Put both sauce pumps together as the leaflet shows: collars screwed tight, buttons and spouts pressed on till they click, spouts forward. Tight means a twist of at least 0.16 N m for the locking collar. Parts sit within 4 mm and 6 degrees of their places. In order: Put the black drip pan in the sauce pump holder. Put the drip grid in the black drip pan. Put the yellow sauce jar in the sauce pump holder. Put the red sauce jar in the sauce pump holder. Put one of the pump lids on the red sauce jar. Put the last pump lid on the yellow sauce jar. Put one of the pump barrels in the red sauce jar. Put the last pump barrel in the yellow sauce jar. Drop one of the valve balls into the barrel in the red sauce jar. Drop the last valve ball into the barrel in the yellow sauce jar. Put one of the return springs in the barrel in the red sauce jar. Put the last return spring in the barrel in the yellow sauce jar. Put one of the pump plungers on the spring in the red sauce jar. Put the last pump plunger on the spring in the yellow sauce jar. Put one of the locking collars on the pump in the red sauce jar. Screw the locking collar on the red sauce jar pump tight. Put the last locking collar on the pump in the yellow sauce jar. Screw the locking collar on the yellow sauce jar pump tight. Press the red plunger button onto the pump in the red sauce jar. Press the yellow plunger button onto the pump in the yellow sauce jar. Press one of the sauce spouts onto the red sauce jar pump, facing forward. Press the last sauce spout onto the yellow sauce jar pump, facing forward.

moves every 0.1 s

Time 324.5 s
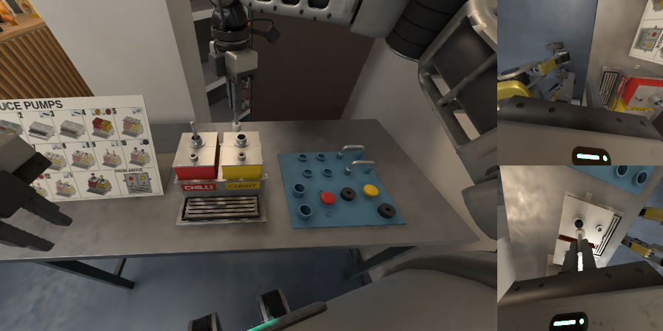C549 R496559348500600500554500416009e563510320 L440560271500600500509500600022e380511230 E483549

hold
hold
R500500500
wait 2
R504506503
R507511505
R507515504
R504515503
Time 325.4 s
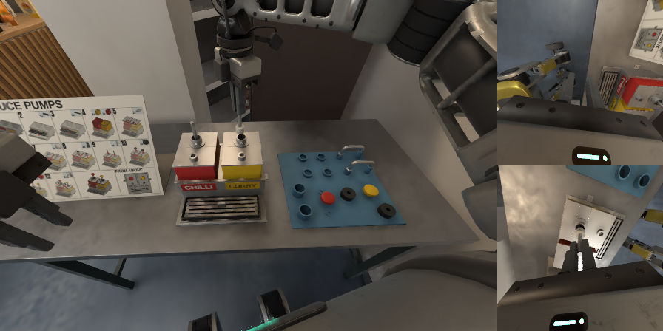C549 R499563350500600500554500416009e564512320 L440560271500600500509500600022e380511230 E483549

R502511502
R501506500
R500505499
R500505500
R500504500
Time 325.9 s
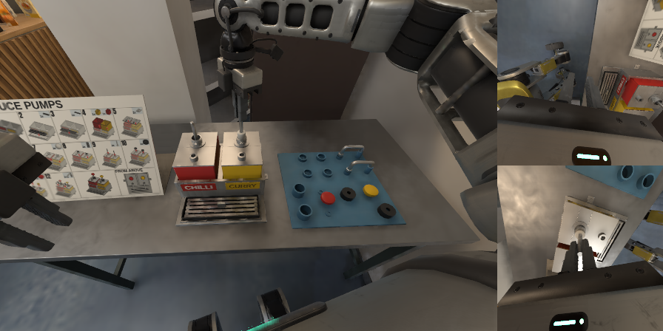C549 R499568350500600500554500416009e565514321 L440560271500600500509500600022e380511230 E483549

hold
hold
hold
R500504500
R500510500
R500517500
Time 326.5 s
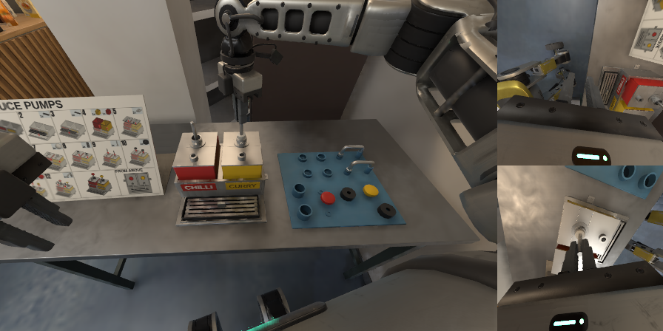C549 R499570350500600500554500416009e565515321 L440560271500600500509500600022e380511230 E483549

R500520500
R500516500
R500509500
R500505500
hold
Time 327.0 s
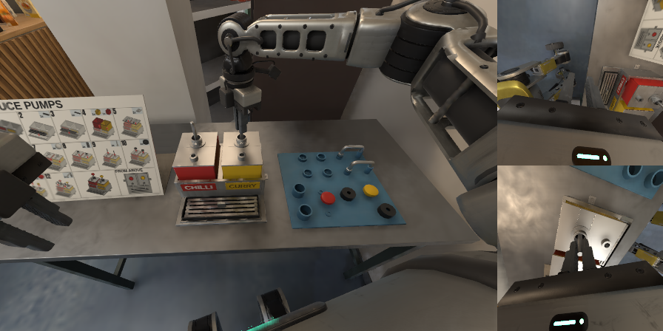C549 R499577350500600500554500416009e565518321 L440560271500600500509500600022e380511230 E483549

hold
R500501500500500500540
R500501500500500500540
R500501500500500500540
R500500500500500500516
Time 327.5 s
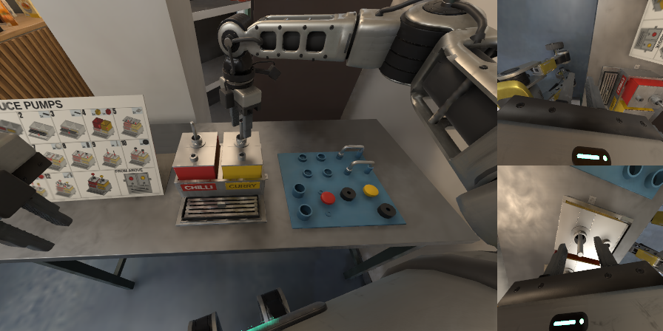C549 R499578350500600500554500416058e565519321 L440560271500600500509500600022e380511230 E483549

R500499500
hold
R500495500
R500487500
R500476500
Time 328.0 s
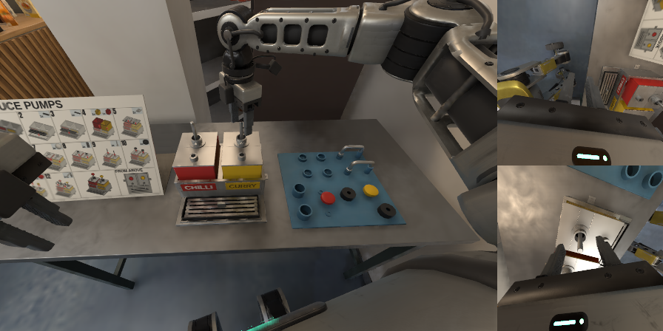C549 R499574350500600500554500416058e565517321 L440560271500600500509500600022e380511230 E483549

R501466500500499500500
R505468498500494500500
R513479496500487500500
R524495494500476500500e524496495
R536510490500465500500
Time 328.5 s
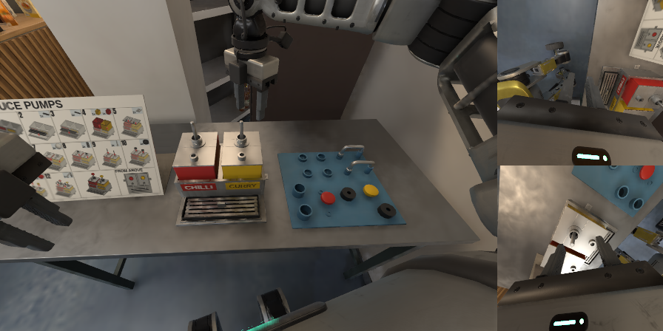C549 R507563348500600501576500435058e571512319 L440560271500600500509500600022e380511230 E483549

R544520487499457500500
R547524486499453500500
R548525486500451500500
R548526485500450500500
R548525485500451500500
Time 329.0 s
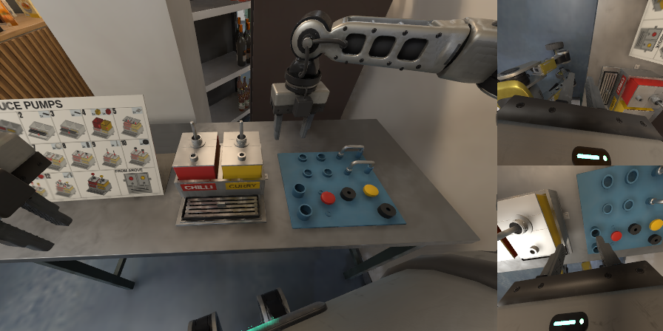C549 R531575341500600500599500510058e597520311 L440560271501600500509500600022e380511230 E483549

R548525486500451500500e540511471
R548526486499450499500e535509470
R548525486499450499500e535510466
R549525486500451500500
R549525486500451500500
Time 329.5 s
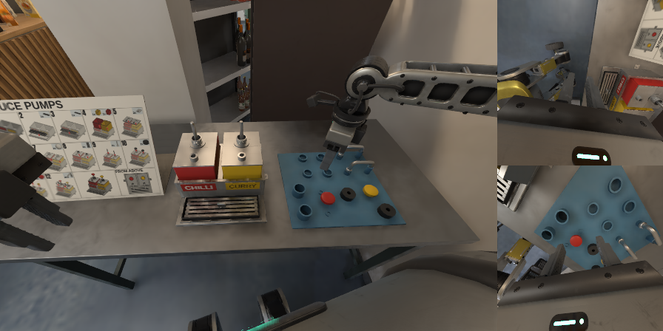C549 R561591333500600500542500591058e617527292 L440561271500600500509500600022e380511230 E483549

R547525485500451500500
R545524486500453500500
R538523489500461500500
R527523492499472500500
R516522496500483500500
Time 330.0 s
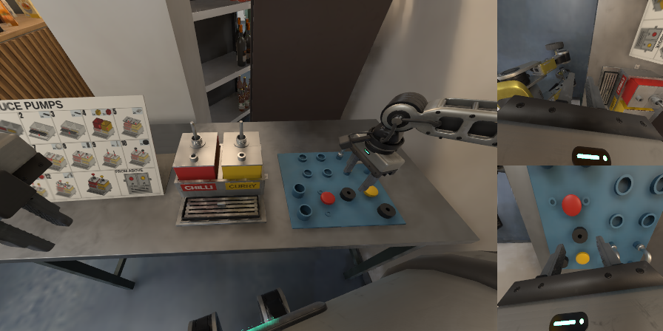C549 R580603327500600500476500597058e627529275 L440561271500600500509500600022e380511230 E483549

R506519499500493500500
R501512499
R499505500
R500501500
hold
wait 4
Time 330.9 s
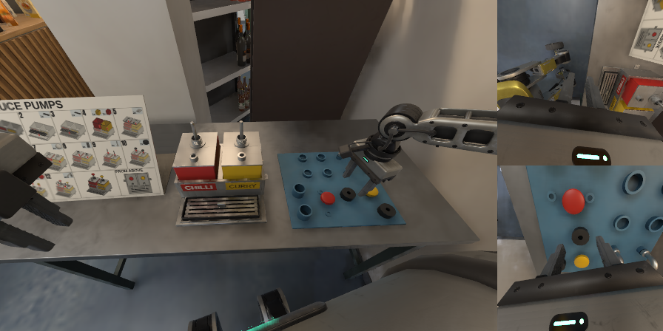C549 R581609326500600500470500595058e627530275 L440561271500600500509500600022e380511230 E483549

R501508501
R503517501
R503526500
R502530500
R501524500
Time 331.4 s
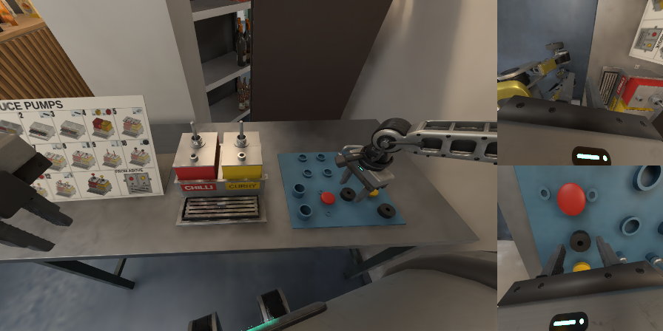C549 R582619327500600500470500595058e625531279 L440561271500600500509500600022e380511230 E483549

R500515500
R500506500
hold
R500500500
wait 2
R500500500500500500460
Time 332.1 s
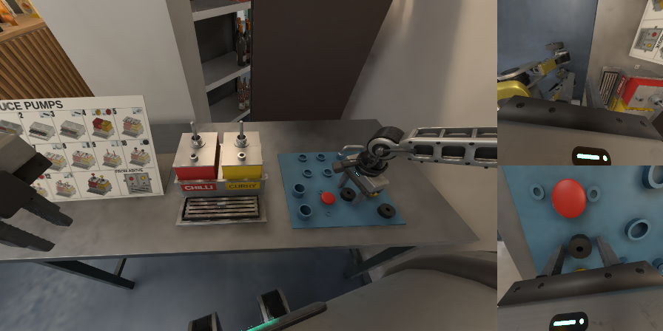C549 R583623327500600500470500595058e624532280 L440561271500600500509500600022e380511230 E483549

R500500500500500500460
R500500500500500500460
R500500500500500500490
R500498500500500500490
R500490500500500500490
